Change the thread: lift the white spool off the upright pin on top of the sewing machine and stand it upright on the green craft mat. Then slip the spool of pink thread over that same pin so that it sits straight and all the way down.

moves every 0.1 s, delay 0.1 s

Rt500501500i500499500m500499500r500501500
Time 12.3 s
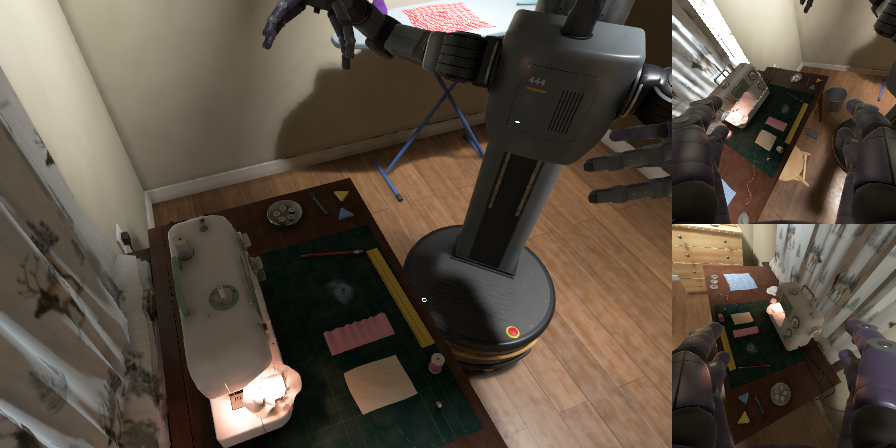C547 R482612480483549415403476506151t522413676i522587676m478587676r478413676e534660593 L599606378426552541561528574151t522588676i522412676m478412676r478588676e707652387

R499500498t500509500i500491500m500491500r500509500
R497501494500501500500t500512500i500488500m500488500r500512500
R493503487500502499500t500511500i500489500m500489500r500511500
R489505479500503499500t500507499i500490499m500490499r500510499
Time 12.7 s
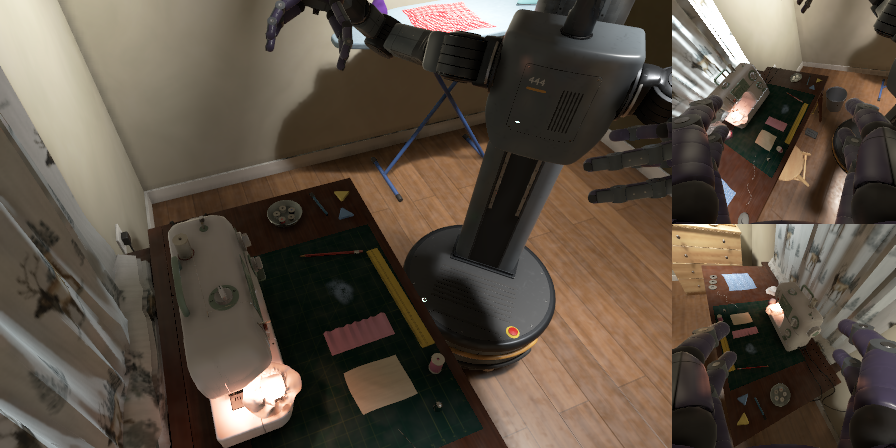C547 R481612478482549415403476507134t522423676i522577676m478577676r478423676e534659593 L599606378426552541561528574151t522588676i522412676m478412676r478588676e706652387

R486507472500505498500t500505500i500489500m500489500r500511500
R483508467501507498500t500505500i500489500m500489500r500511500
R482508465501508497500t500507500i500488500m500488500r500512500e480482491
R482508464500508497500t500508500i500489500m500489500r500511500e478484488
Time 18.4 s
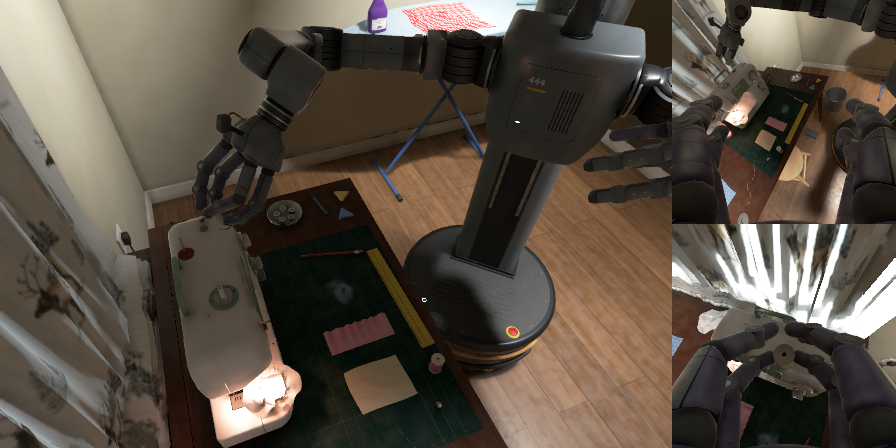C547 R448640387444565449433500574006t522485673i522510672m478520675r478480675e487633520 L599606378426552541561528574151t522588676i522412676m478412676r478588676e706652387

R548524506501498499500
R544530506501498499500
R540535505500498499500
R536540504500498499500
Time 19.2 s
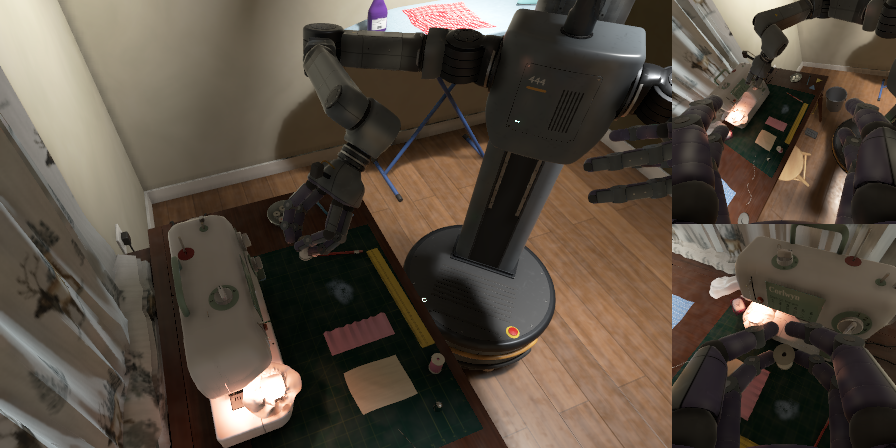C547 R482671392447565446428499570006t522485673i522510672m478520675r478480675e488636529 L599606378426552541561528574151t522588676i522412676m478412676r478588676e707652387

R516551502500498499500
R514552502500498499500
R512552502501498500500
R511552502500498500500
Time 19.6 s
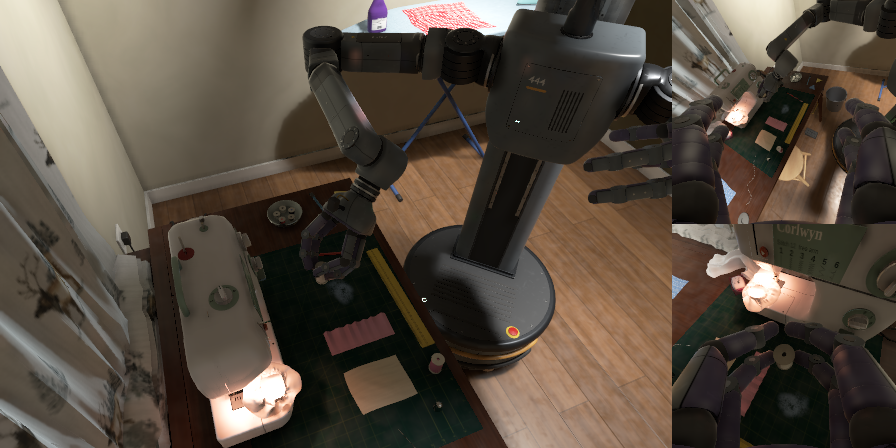C547 R489694393449565444426500568006t522485673i522510672m478520675r478480675e488640530 L599606378426552541561528574151t522588676i522412676m478412676r478588676e707652387

R509553502
R507551502500499500500
R505544501e499507491
R503536500
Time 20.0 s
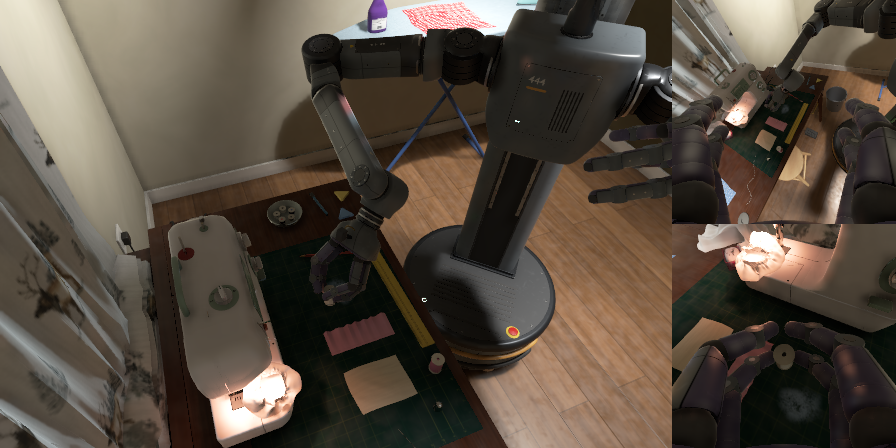C547 R492717394450565443425500566006t522485673i522510672m478520675r478480675e488645527 L599606378426553541561528574151t522588676i522412676m478412676r478588676e707652387

R501524500
R501515501
R500506501
R500502501
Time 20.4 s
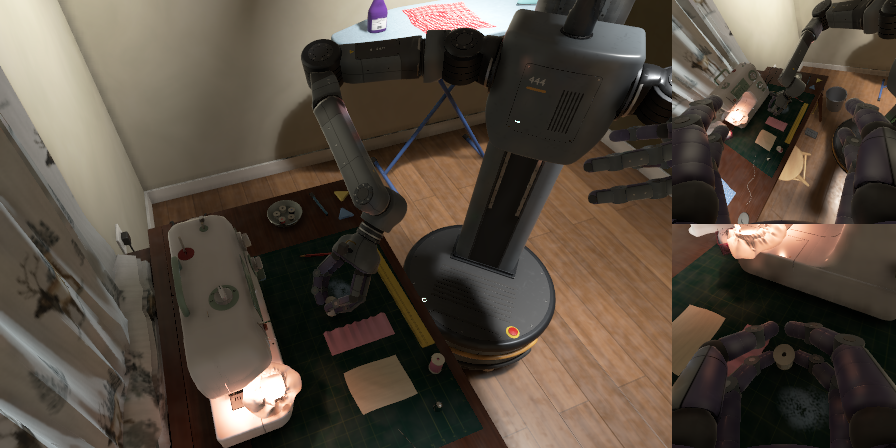C547 R493726394450565443425500566006t522485673i522510672m478520675r478480675e488647524 L599606378426552541561528574151t522588676i522412676m478412676r478588676e707652387

hold
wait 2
R500501500
R500503500
R500505500
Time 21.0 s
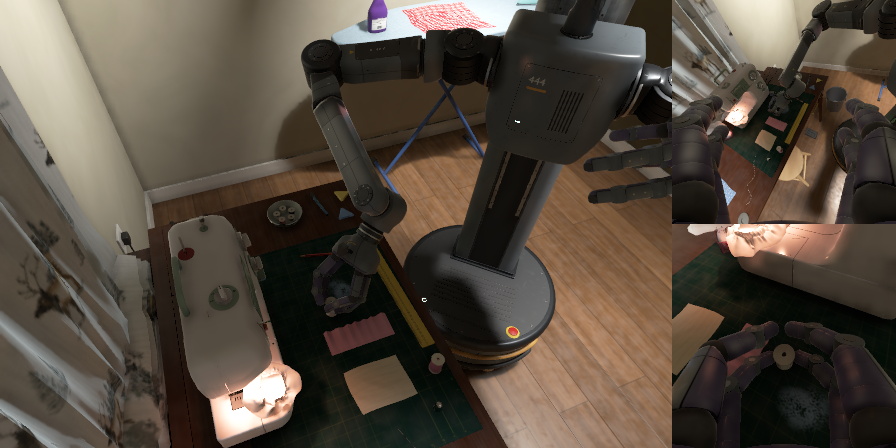C547 R493727394450565443425500566006t522485673i522510672m478520675r478480675e488648524 L599606378426552541561528574151t522588676i522412676m478412676r478588676e707652387

R500505500500499500500
R500504500
R500504500
hold
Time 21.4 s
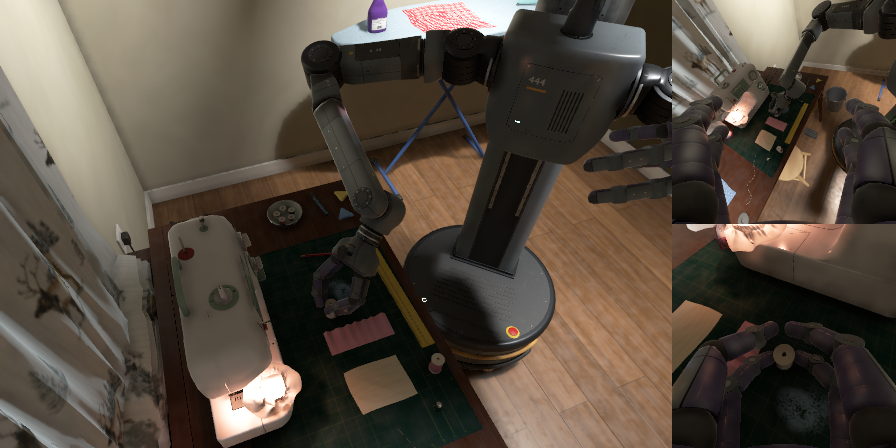C547 R492729394450565443424500565006t522485673i522510672m478520675r478480675e488648524 L599606378426552541561528574151t522588676i522412676m478412676r478588676e707652387

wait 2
Rt500494502i500507502m500497499r500503499
Rt500484503i500520504m500510501r500490501
Rt500478503i500527504m500518501r500482501
Rt500482501i500522502m500519500r500482500
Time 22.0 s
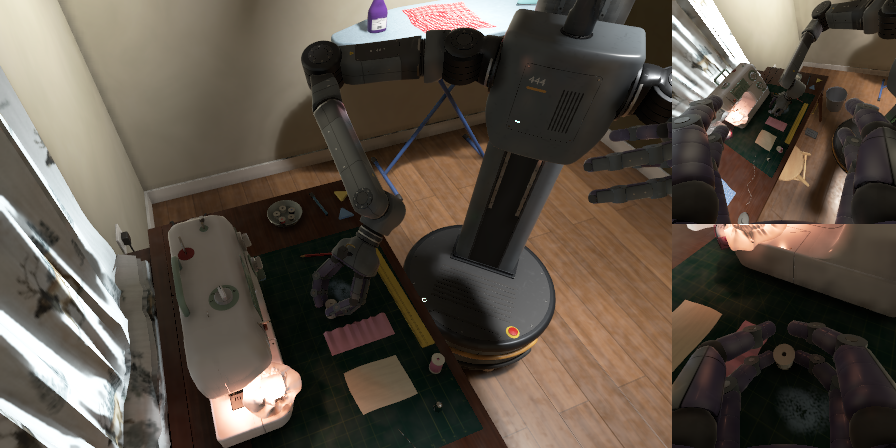C547 R493729394450565443424500565021t522478675i522518674m478522675r478478675e488648524 L599606378426552541561528574151t522588676i522412676m478412676r478588676e707652387

Rm500512500r500489500
Rt500497500m500505500
Rm500501500
R500499500
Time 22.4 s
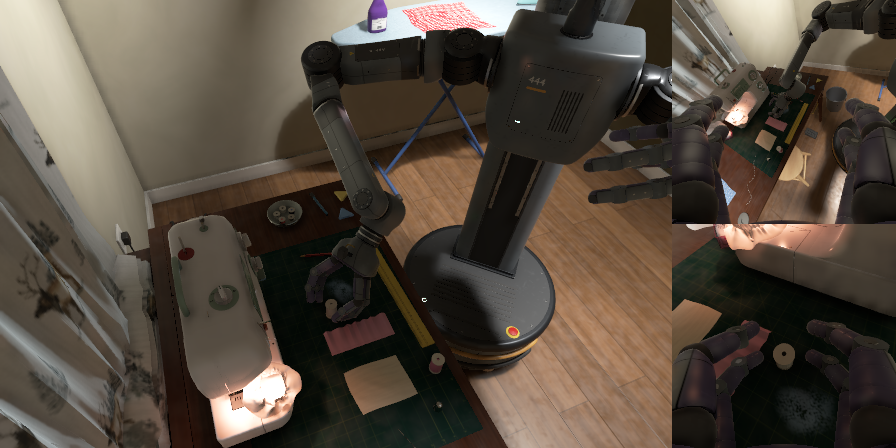C547 R492730394450565443424500565060t522460676i522539676m478540676r478461676e488648524 L599606378426552541561528574151t522588676i522412676m478412676r478588676e707652387

R500495500
R500490500
R500481500
R501473500
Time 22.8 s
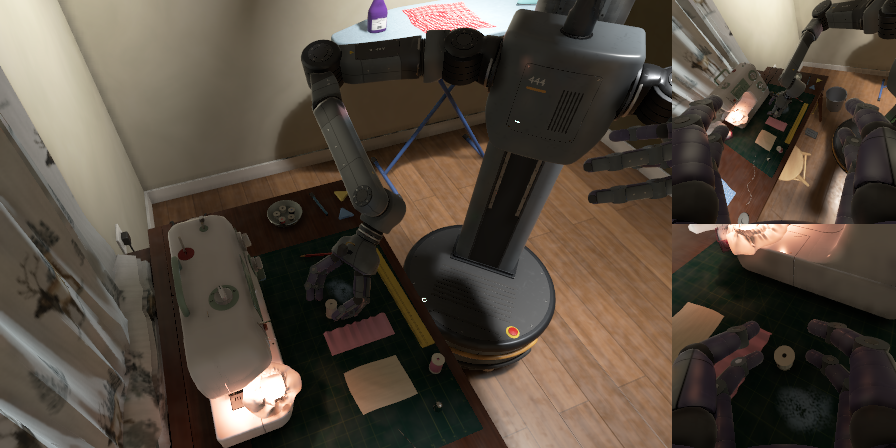C547 R493727394451566443424500565060t522461676i522540676m478540676r478461676e488648524 L599606378426552541561528574151t522588676i522412676m478412676r478588676e707652387

R508472496500499500500
R517475491500497500500
R528482484500496500500
R538490479500495500500
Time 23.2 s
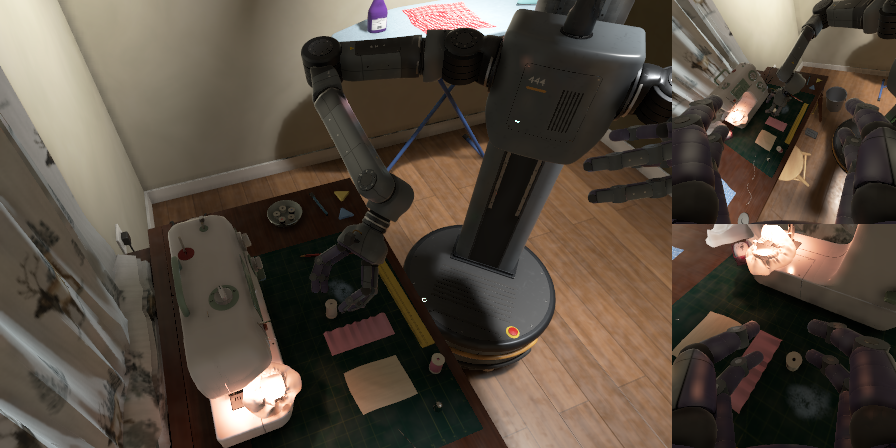C547 R498715391452565441423500563060t522461676i522540676m478540676r478461676e488646525 L599606378426552541561528574151t522588676i522412676m478412676r478588676e707652387

R544496476501494500500e499504466
R545498475500493500500
R546498475500492500500
R546499476500492500500
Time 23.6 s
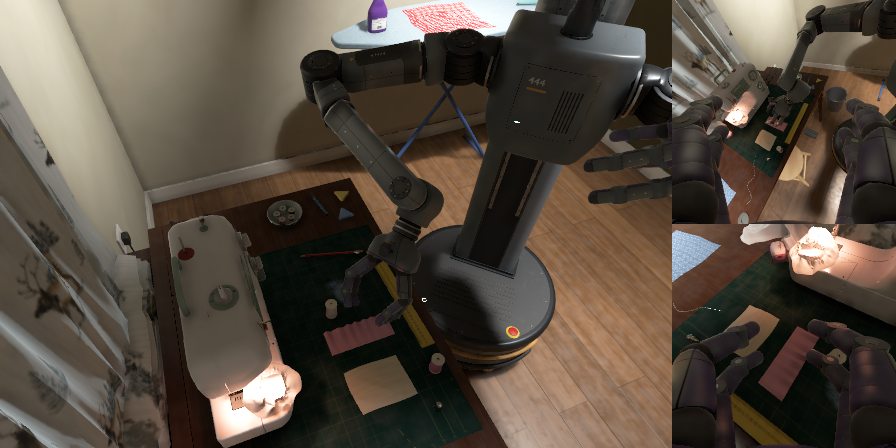C547 R518713380458566437417500555060t522461676i522540676m478540676r478461676e488648511 L599606378426552541561528574151t522588676i522412676m478412676r478588676e706652387

R546498475500493500500
R545499475500493500500
R545502476499493500500e511506463
R542506478499495500500e512506464
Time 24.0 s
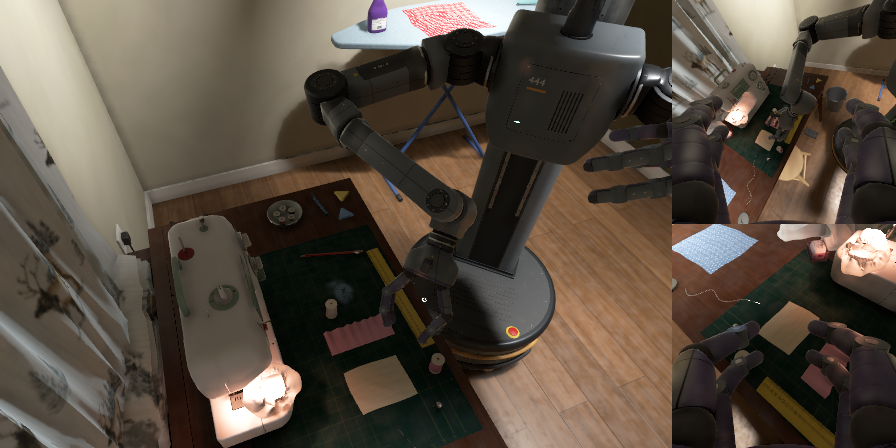C547 R538713369465566433411499546060t522461676i522540676m478540676r478461676e491652495 L599606378426553541561528574151t522588676i522412676m478412676r478588676e706652387

R534510482500496500500
R524514487
R515513492
R508509496
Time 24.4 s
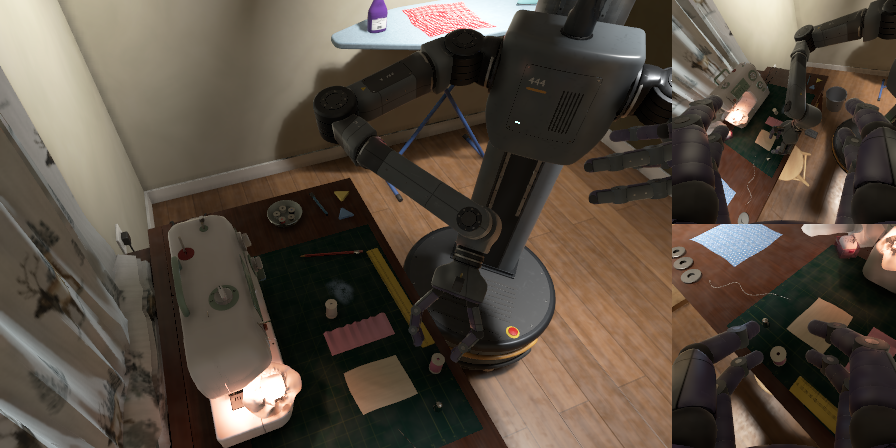C547 R552718362468566432409499542060t522461676i522540676m478540676r478461676e497655481 L599606378426552541561528574151t522588676i522412676m478412676r478588676e706652387

R503504499
hold
hold
hold
hold
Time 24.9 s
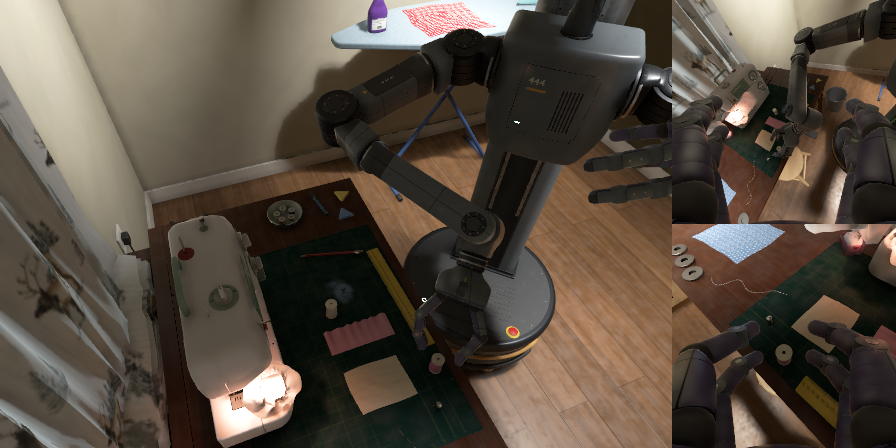C547 R554719362468566432409500542060t522461676i522540676m478540676r478461676e498657479 L599606378426552541561528574151t522588676i522412676m478412676r478588676e706652387

R499504499t500509500i500492500m500492500r500508500
R499509498t500512500i500488500m500488500r500512500
R498516496t500512500i500488500m500488500r500512500
R498520494t500512500i500488500m500488500r500512500
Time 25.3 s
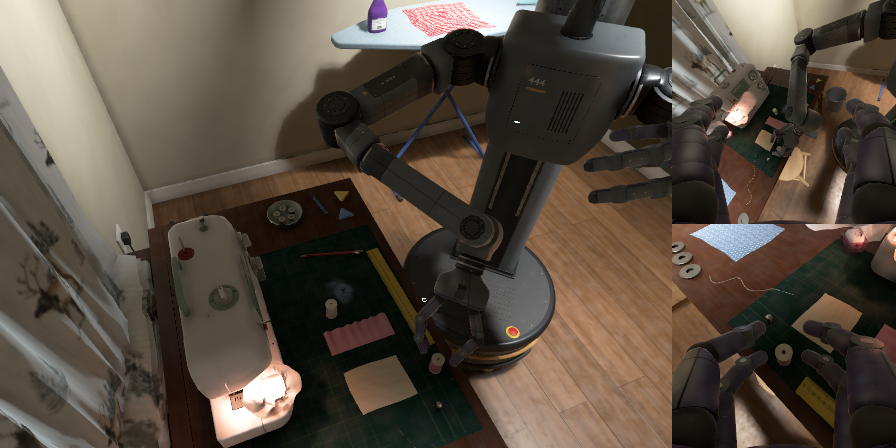C547 R553722361468566432409500542042t522470676i522531676m478531676r478469676e499658479 L599606378426552541561528574151t522588676i522412676m478412676r478588676e706652387

R498518495t500505500i500494500m500494500r500505500
R499511497t500505500i500495500m500495500r500505500
R499504498t500502499r500502499
R500501500t500505498i500494498m500494498r500507498
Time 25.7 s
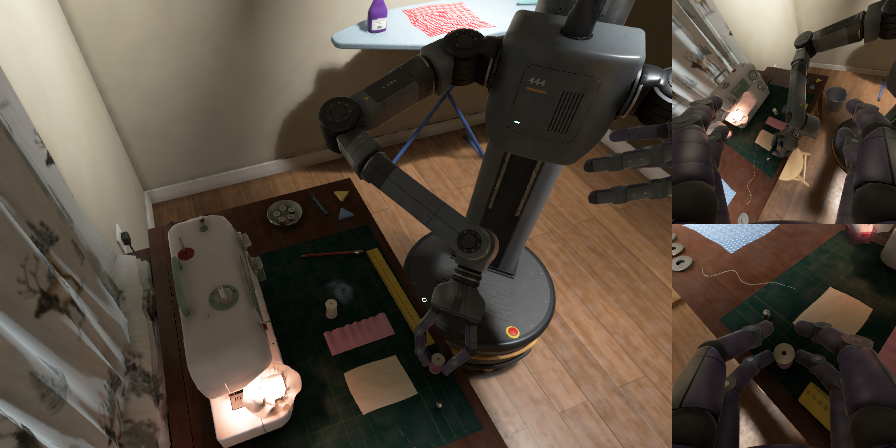C547 R553729359468566432409500542025t522479676i522523676m478523676r478477676e500660478 L599606378426552541561528574151t522588676i522412676m478412676r478588676e706652387

Rt500501500i500498500m500498500r500502500
R500500500t500503499i500495498m500494498r500506498
Rt500505499i500492498m500490497r500510497
R500499500t500507498i500490497m500488496r500512496
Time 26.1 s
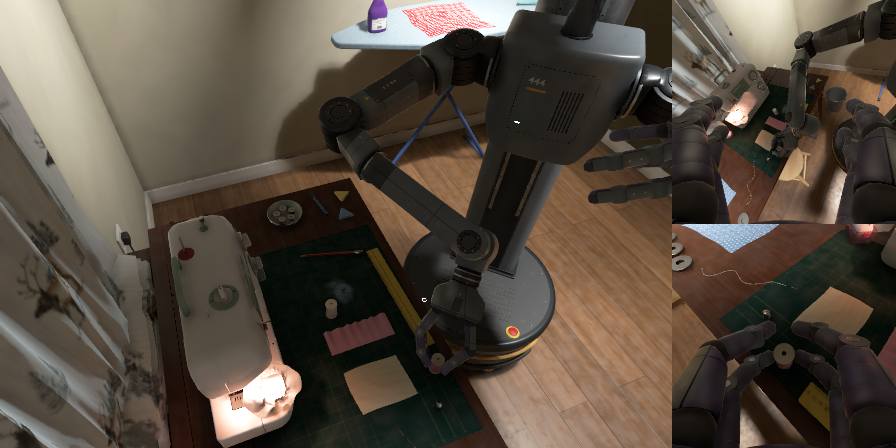C547 R553729359468566432409500542016t522482675i522518675m478521675r478479675e500661478 L599606378426552541561528574151t522588676i522412676m478412676r478588676e706652387

R500495500
R499488500t500494502i500507503m500499501r500501501
R497477501
R492467502
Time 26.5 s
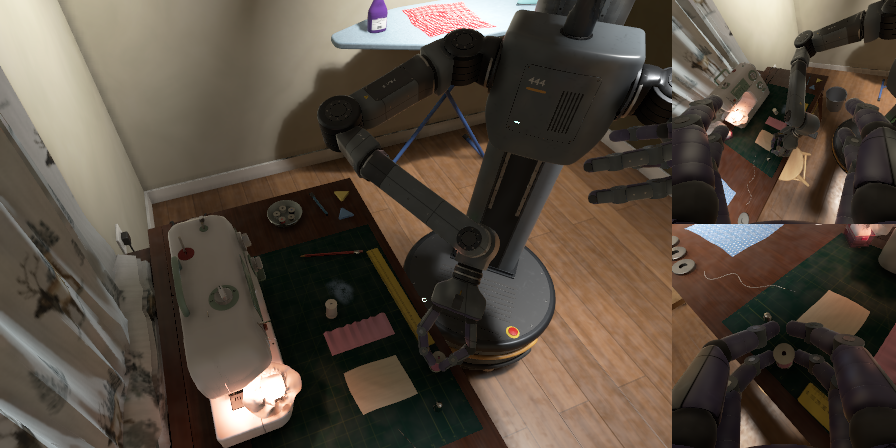C547 R552725359468566432409500542012t522484675i522515674m478521676r478479676e500660478 L599606378426552541561528574151t522588676i522412676m478412676r478588676e706652387

R482461504500502500500
R473458505500503500500i500501500m500497499r500503499
R465460507500503500500
R462461508500504500500r500504499e488480524
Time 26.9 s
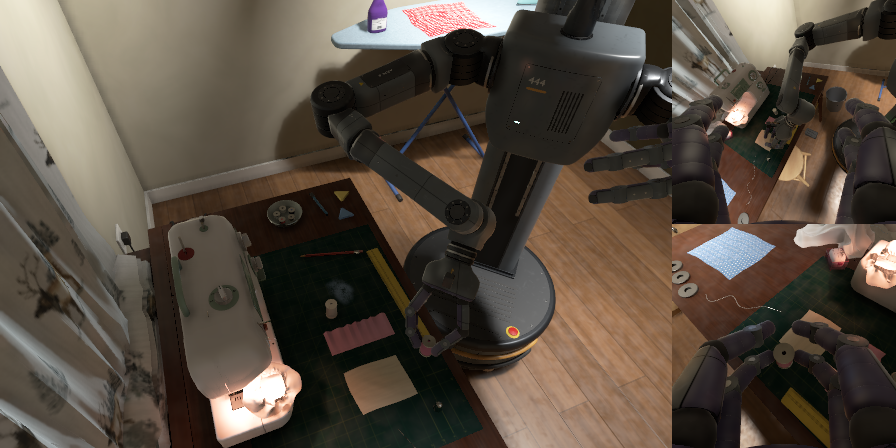C547 R543708361466565432410500544020t522480676i522520676m478521677r478478677e496653483 L599606378426552541561528574151t522588676i522412676m478412676r478588676e706652387

R461463508500504500500m500497499e491481522
R461463507500504500500m500496499r500504499
R460464508500505500500
R459463508500505500500r500504499
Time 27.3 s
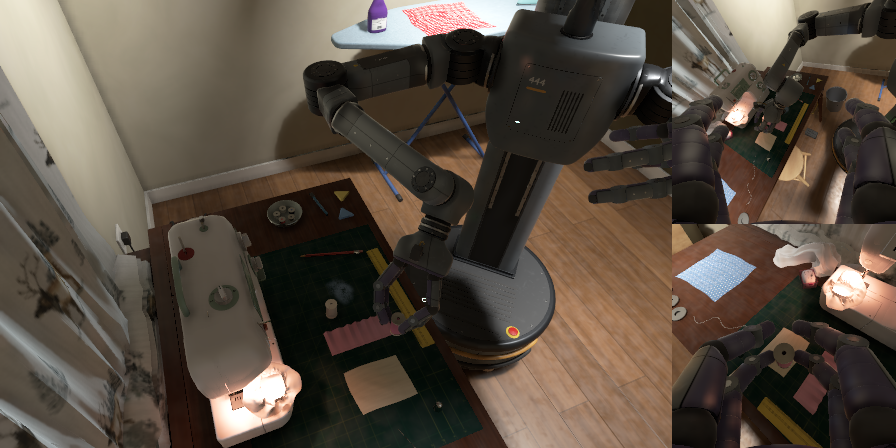C547 R525691364463565434413500549020t522480676i522520676m478521677r478479677e491645494 L599606378425552541561528574151t522588676i522412676m478412676r478588676e707652387

R460463508500505500500r500505498
R461462508500506500500m500495498
R461464508501506500500
R460464508500506500500
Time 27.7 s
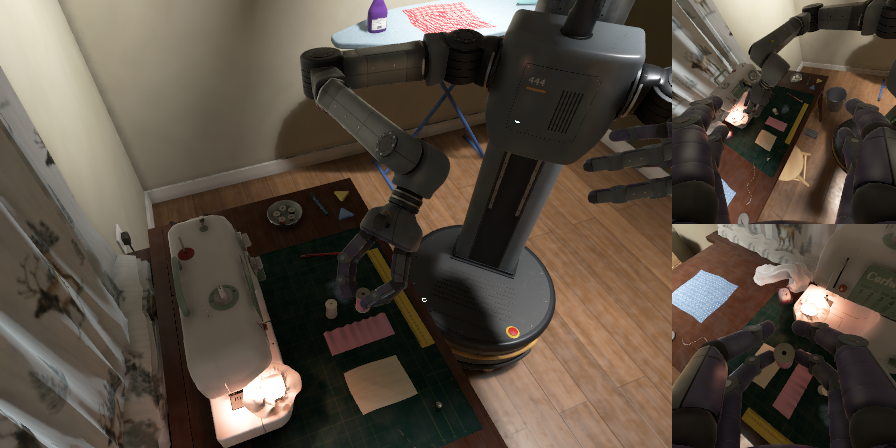C547 R507675368457566438417500556020t522480676i522520676m478521676r478479676e489640503 L599606378426552541561528574151t522588676i522412676m478412676r478588676e707652387

R459465508500505500500r500506498
R458466508500505500500m500495498
R456467509500506501500
R456469509500506501500m500494498e500489508
